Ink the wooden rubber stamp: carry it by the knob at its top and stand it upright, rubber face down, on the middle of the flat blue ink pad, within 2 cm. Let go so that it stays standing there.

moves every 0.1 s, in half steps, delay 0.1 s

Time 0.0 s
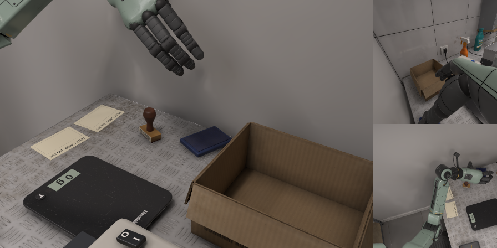C533 R499566423566574511517500401115t519487648i527625649m505626650r484626645e385570415

hold
R489506502500498502500t500503501i500496501m500496500r500496500
R475518506499496504500t500507501i500493501m500493500r500493500
R459532511499492508500t500510501i500491501m500490500r500490500
R446546517498490510500t500511500i500490500m500489500r500490500
R438560520498490510500t500510500i500490500m500489500r500489500
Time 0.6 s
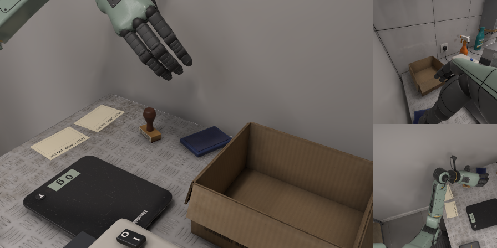C533 R491573425561578514522500402098t520498649i527614650m505615650r484616645e378573413

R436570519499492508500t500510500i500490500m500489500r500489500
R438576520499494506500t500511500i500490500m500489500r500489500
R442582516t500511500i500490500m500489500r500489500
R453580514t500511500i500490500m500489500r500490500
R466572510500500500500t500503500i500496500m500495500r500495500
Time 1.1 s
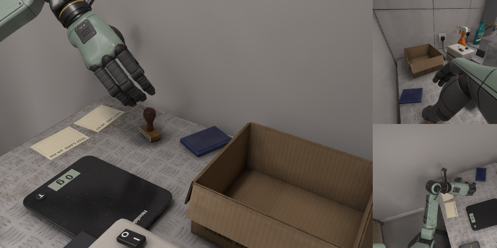C533 R473596431558580516526500403062t520515649i527597650m505596650r484597645e361578407

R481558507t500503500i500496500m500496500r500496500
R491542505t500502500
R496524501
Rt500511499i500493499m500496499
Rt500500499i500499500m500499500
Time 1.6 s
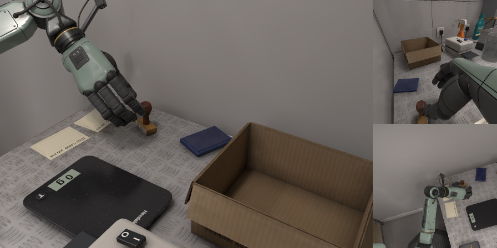C533 R471604431558580516526500403055t520519649i527593650m505593650r484594645e357579405

Rt500499500i500501500m500501500
hold
R500502510
R499506528i500499500
R498510544t500504500i500495500m500496500r500496500
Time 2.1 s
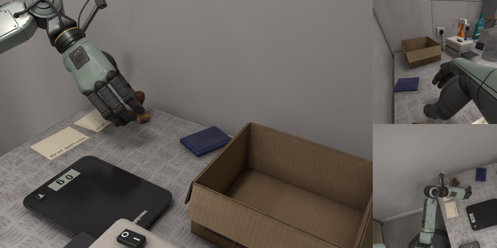C533 R471605434558580516526500403057t519518649i527594650m505594650r484594645e358579406

R498510557t500505500i500494500m500495500r500495500
R503514555t500505500i500494500m500495500r500495500
R509522542t500504500i500495500m500495500r500495500
R511526528t499502500m500495500r500495500
R512518514t500499500m500501500
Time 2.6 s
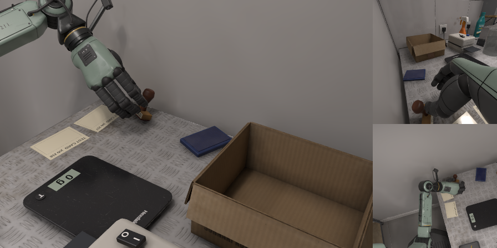C533 R473610447558580515526500403042t520525649i527585650m505586650r484587645e363577412

R507510505t500507499i500495499m500499500
R502504500t500501500i500500499m500499500
Rt500502500i500499500m500499500
Rt500507499i500497500m500497500
Rt499500500i500501500m500499500
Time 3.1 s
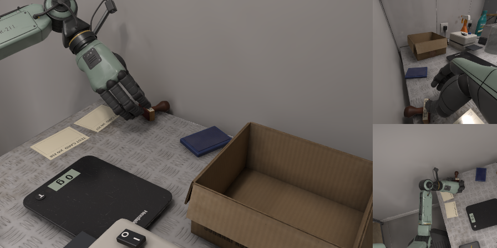C533 R474611447558580516526500403036t520529648i527583650m505585650r484585645e363577413

R500500502t500499500i500502500
R495500505t500497501i500501500
R495500505t500503500i500495500m500496500r500496500
Rt500507500i500491500m500493500r500493500
Rt500510500i500490500m500490500r500490500
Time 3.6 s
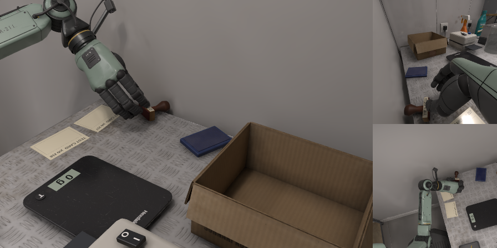C533 R473611448558580516526500403029t520532648i527579650m505581650r484581646e363577413

Rt500505500i500496500m500495500r500495500
Rt500503500i500497500m500495500r500495500
Rt500503500m500497500r500497500
Rt500502500m500499500
Rt499500500m500499500
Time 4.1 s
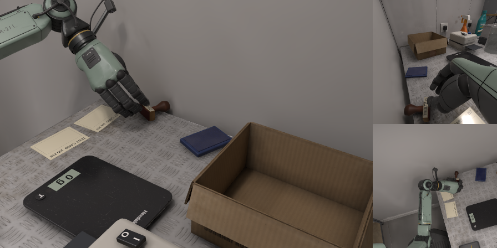C533 R473611448558580516526500403015t519539648i527573650m505573650r484573646e363577413

Rt500499500
Rt500504499i500498499m500498499
R500492498500498500500t500501500i500499500m500499500
R502480498t500502500
R514470492500498500500t500504499i500498500m500499500
R529462485500496500500t500500501i500501500m500501500
R549462474500492500500i500501500m500501500
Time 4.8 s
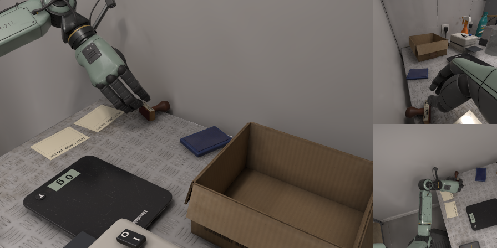C533 R475606447557580517528500404010t520542648i527571650m505572650r484573646e365577413

R567468465500492500500
R576478458500492500500t500499500
R581490455500492500500
R581500455500492500500
R581506455500492498500
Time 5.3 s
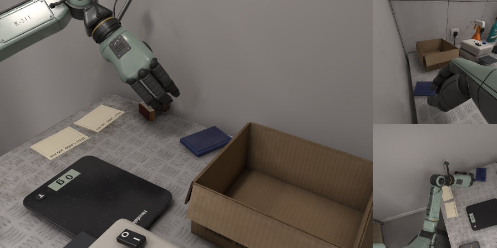C533 R495600436555581521536501407013t519540649i527572650m505573650r484573646e376574412

R572514462500494498500
R556522469500494500500
R538526478
R520526487500498498500
R509520495498498498500
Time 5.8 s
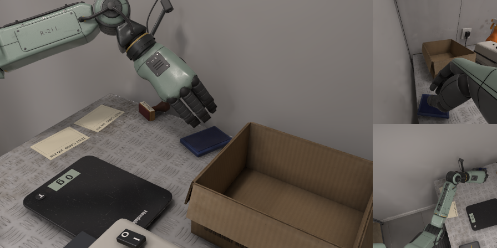C533 R511606428554581525541501409013t519540649i527572650m505573650r484573646e384571411

R502514498
R500508500
hold
hold
hold
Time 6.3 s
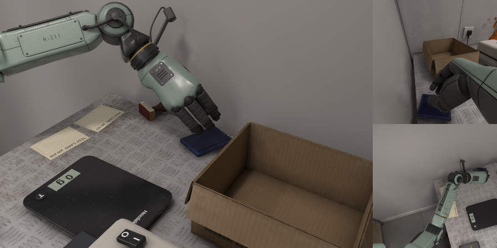C533 R511608428554580525542500409014t519540649i527572650m505573650r484573646e384571411

Rt500498500i500504501m500499499
Rt500486503i499517504m500489490r500494496
Rt499468503i496533503m502479469r502478478
Rt501460500i495537500m502481453r503473455
Rt501464496i494528497m502492454r500485448
Rt501476496i496519496m501501474r500497462
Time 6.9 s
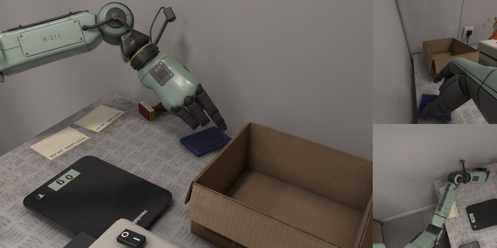C533 R511608428554580525542500409068t520496649i521615651m508551596r486547593e384571411

Ri498512496m500501489r501503481
Rm500501496r501501491
Rt500498500
R495498503500498500500t500507501i500498500
R484496509500492500500t500511501i500495500
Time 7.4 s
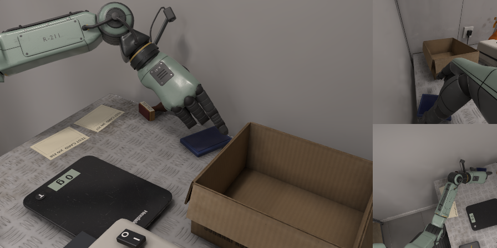C533 R511608428554581525542500409079t520488648i520619650m508553589r487549580e384571411

R471494517500486500500t500513501i500493500
R461492526500482502500i499495498
R452494532500480502500t500505499
R447498536500478502500t500503498i500496499
R446502539500476502500t500506499i500494500
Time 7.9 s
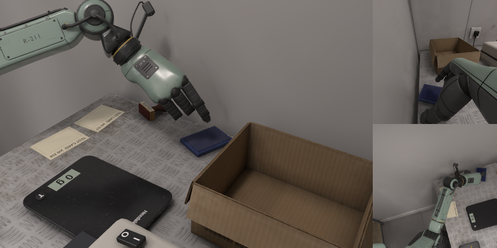C533 R499607436548581533557500418059t520503649i519609650m508553589r487549580e373575408

R446506541500476502500t500509500i500491500
R448510542500476502500t500510500i500489500
R450514542500474502500t500511500i500489500
R454516541500476502500t500509500i500495500
R463518538500480502500t500503500i500497500
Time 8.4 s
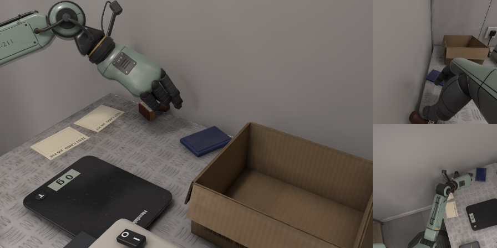C533 R485610448538583542574500433037t520517649i520594650m508553589r487549580e362579405

R474518532500482500500t500503500
R484518524500486500500i500495500m500500499r500500499
R489514516500492502500t500499500i500499500m500500501r500499500
Rt499500500m500500501r500499500
Rm500500501r500500501
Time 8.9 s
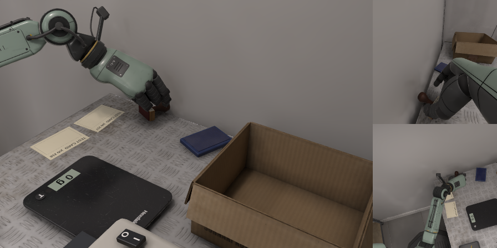C533 R480613454532583545581500441035t519518649i520592650m508553590r487548580e359579404

Rt500501500
hold
R504502503t500503500i500497500
R510510510t500505500i500495500
R515518517t500505500r500500499
R517526521500500498500t500504500i500496500
R517530521t500501500
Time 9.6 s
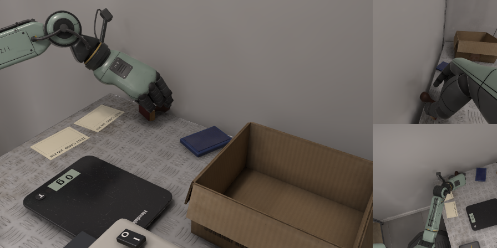C533 R483616457533583545581500441028t519524649i520588650m508553590r487548580e362578406

R513528517t500505499i500494499m500500497r500500497
R508524512t500501500i500499500m500499500r500500501
R505518509t500502500i500498500m500500501r500500501
R503510505t500499500i500502500
R501510504
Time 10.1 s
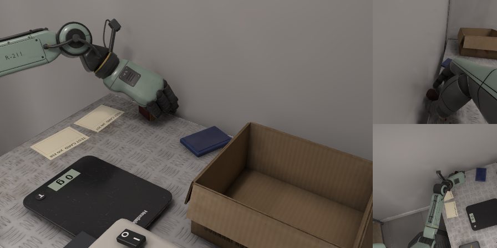C533 R486622460533583545581500441023t520526648i520585650m508552589r487548578e365577408

Rr500500503
Ri499500500
hold
R502508502500498500500t500501500
R501502504495496505500t500503500i500498500m500500499r500500501
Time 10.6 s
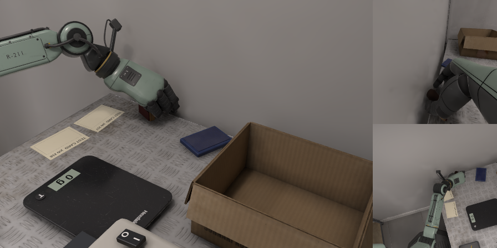C533 R486622460533583544581499441025t519526648i520586650m508553590r487548578e365577408

R503500505490494508500t501506499i501495499m500499496r500501497
R505500505486490510500t500506499i501495499r500500496
R504500503488490508500t500498501i500501501m500500501r500500501
R500500500493496505500i499503501
R498502498
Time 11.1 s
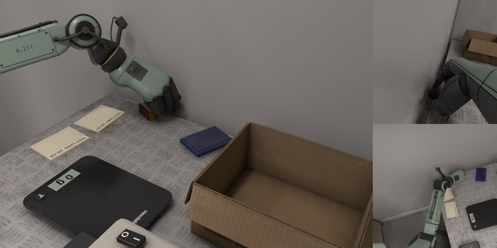C533 R486623461524590538585500447020t520529648i520584650m508552588r487548578e370576411

hold
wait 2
R500500500t500501500i500499500
Rt500504500i500498500
Rt500507500i501495500
R500500500i501492500
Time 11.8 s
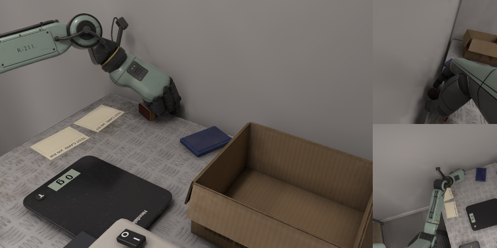C533 R486623461523590537585500447019t520530649i520584650m508552589r487548579e370576411

Rt500506500i501490500
Rt500505500i500495500
Rt500502499i500499499
Rt500504499i500497499m500500498r500500498
Rm500500496r500500497
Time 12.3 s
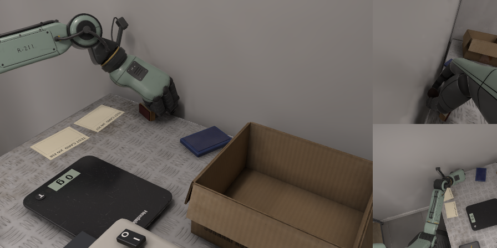C533 R486623461523590537585500447012t520534649i521578650m508552589r487548579e370576411

Rt500505499i501495499r500500496
Rm500500496r500500497
hold
Rm500500497r500501498
R500496498
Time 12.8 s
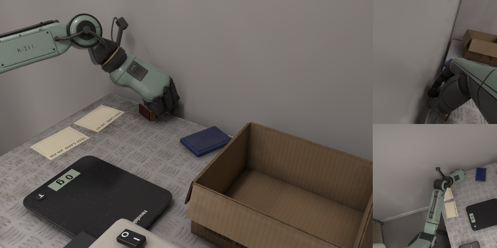C533 R486623461523590537585500447012t520534649i521578650m508552583r487549575e370576411

R499494496
R495496491500494500500
R493498484500486500500
R492498476502476500500
R491498472502468500500
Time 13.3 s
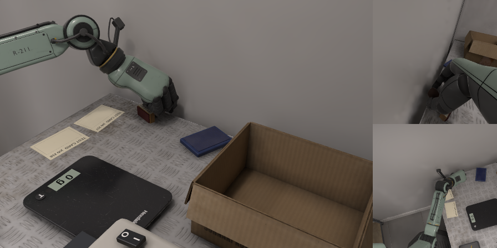C533 R484622457518590540591500459012t519534649i521578650m508552582r487549574e367577407

R489498470500464500500
R489500470500462500500
R491500470500462498500
R489500470500464500500
R489500470500464500500
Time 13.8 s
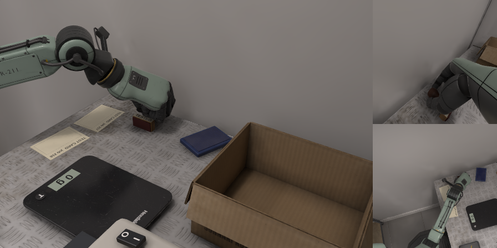C533 R480622449503590544600500494012t519534649i521578650m508552582r487549574e365578402

R489500470500462500500
R489500470500462500500
R489500470500462500500
R489500472500462502500
R490500474500464502500t502505499i500496499
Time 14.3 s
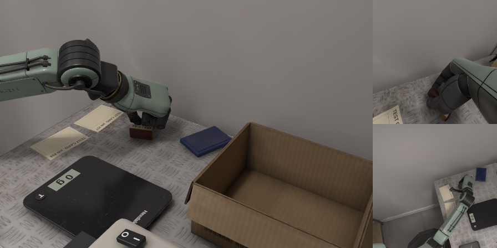C533 R477622441487590542595500530012t519534649i521578650m508552582r487549574e370577398

R492500476500468500500
R493498483500474500500
R495500491
R501502496t500504499i500497499
Rt500501500i500499500
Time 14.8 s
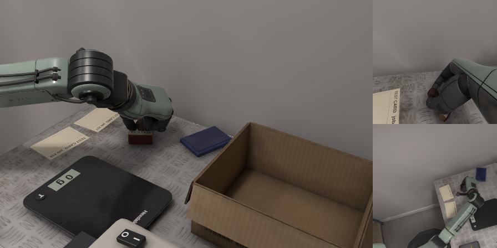C533 R475622437481590540590500544012t520535649i521578650m508552582r487549574e375576396

Rt500499500i500501500
hold
R500500500500498500500t500499500i500501500
Rt500499500i500501500
Rt500497500i499503500
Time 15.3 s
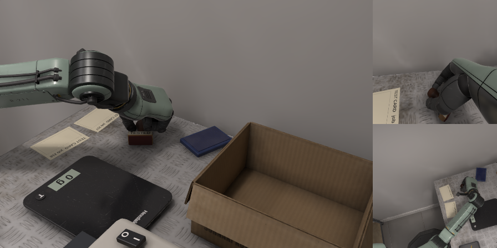C533 R475622437481590540590500544015t520533649i521580650m508552582r487549574e375575396

Rt500493500i499506500m500500502r500500502
Rt500493500i499506500m500499504r500499504
Rm500500505r500499505
Rm500500503
Rm500500503r500500502
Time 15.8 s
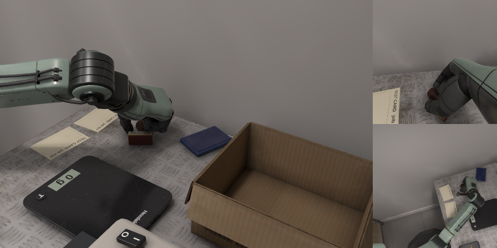C533 R475622437481590540590500544025t520526649i520586650m508552587r487548578e375575396

R500500502498502500500m500500502
R498498502490504498500r500500501
R497498504483506495500m500501501
R497498506475508494500
R497498508469510493500
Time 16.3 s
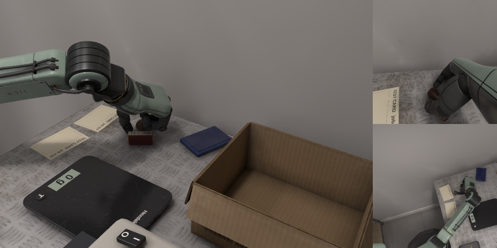C533 R475622438485594529592502540025t520525649i520587650m508552589r487548580e372576398

R499496506467512490500
R499498506467512490500
R499498508467510492500
R497498508467510492500
R499498508467512490500
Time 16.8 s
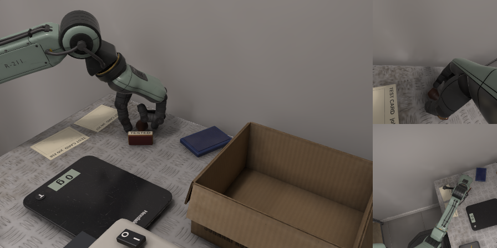C533 R475622438494600499596506528025t520525649i520587650m508552589r487548580e369577403

R499502508467512490500
R499502508467510492500
R499502506467510492500
R499502506467512492500
R499504508467512492500
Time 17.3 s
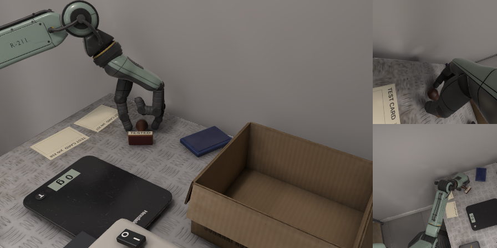C533 R475622439500595468599505515025t520525649i520587650m508552589r487548580e369576409

R499504508467510492500
R499504506467510490500
R499504504473508493500
R499502504483506495500
R500502502490504498500
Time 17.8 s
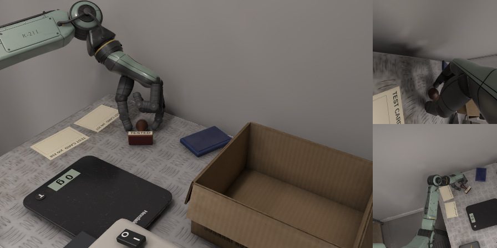C533 R475623439503583444600500505025t520525649i520586650m508552589r487548580e372574416

R500502500496500499500
hold
hold
R500498498t499503500i500498500
R503498496t500506500i501494500
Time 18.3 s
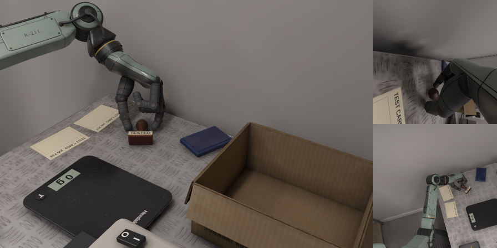C533 R475623439503582443600500506025t520526649i520586650m508552589r487548580e373574417

Rt500509500i501491500
Rt500511500i501489500
Rt500504499i500496499m500500499r500500499
R500498500502500500500t500503499i500497499m500500497r500500497
R498494498508500501500m500500496r500500496
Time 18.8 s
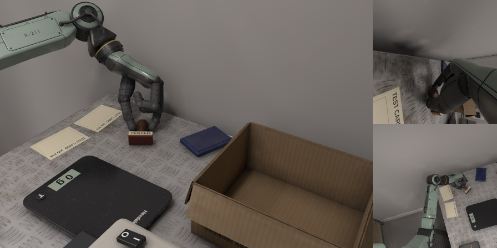C533 R475622439503582444600500506013t520533649i520578650m508553588r487548579e373574416

R499488494518500501500t500506499i501495499m500500496
R500482490528500501500m500500496r500501497
R500480486532500502500
R501478484536500502500
R501480482536500502500
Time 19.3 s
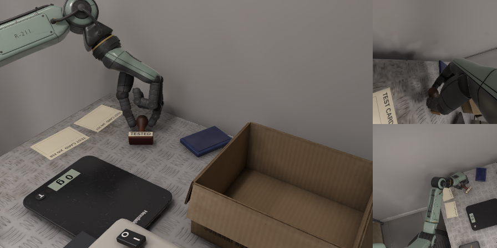C533 R475618437502596471600500506012t519534649i521578650m508553583r487549574e369576410

R501482482536500502500
R499484482536500502500
R501484480536502502500
R502486478536500502500
R502488478536500502500
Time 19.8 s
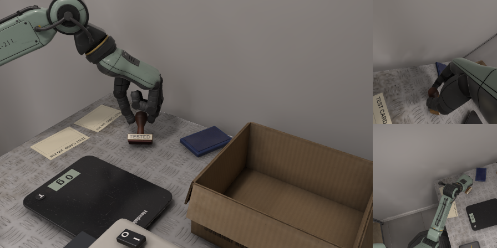C533 R475614433500600505600500506012t519534649i521578650m508553583r487549574e365578402

R502490478536500502500
R500492478536500502500
R500492476536500502500
R502494476536502502500
R502494478534502502500
